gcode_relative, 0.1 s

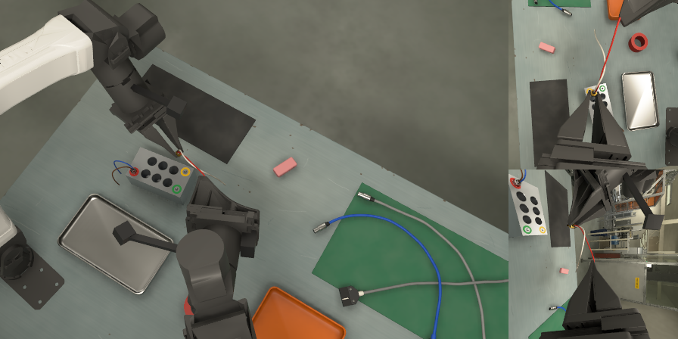R 348 80 202, 79 52 -33, 27 20 94, 0. L 375 168 146, -6 -52 -85, -99 11 0, 10. Camera 198 -151 962, 27 23 -94, 64 -77 0

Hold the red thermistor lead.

T2 G91 G1 X0.0 Y0.0 Z0.0 A0.0 B0.0 C0.0 S6.8
